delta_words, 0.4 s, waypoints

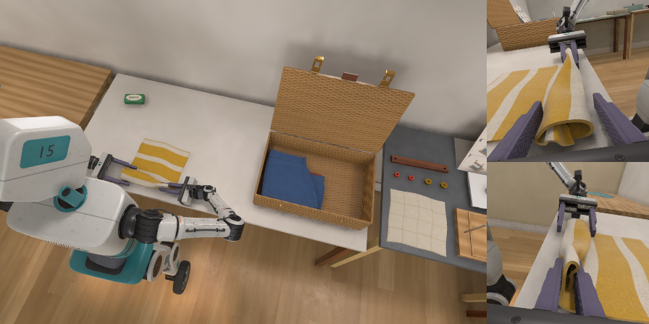R -361 1391 537, -93 27 23, 24 0 97, 17. L -528 1391 596, 93 28 -23, -24 0 -97, 81. Base. Camera 1412, 3 90 44, 100 -3 0

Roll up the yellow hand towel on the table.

R down 1 tipaway 0 close 2 L left 2 near 6 close 6 B500500500
